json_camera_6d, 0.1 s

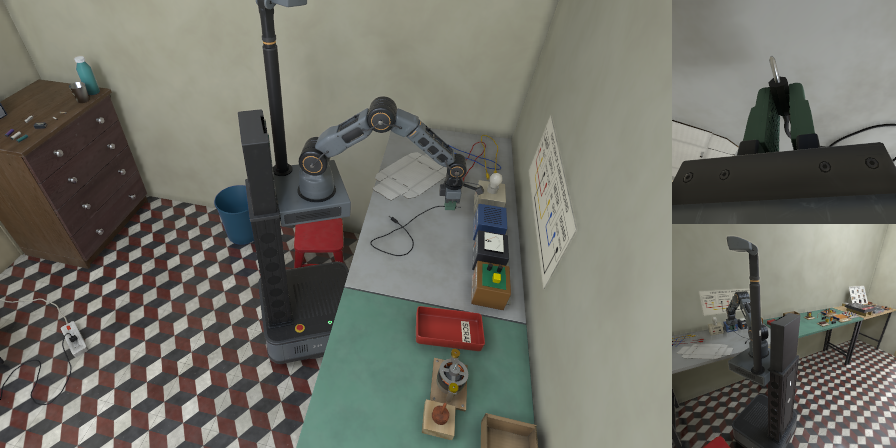R 450 -74 1690, 5 73 68, -11 68 -72, 13. Base. Camera 1195, 1 -72 -69
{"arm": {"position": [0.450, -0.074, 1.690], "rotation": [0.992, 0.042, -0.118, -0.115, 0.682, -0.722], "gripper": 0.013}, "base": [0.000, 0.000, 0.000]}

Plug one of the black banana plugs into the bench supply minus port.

{"arm": {"position": [0.484, -0.054, 1.705], "rotation": [0.973, 0.110, -0.202, -0.223, 0.672, -0.706], "gripper": 0.000}, "base": [0.000, 0.000, 0.000]}
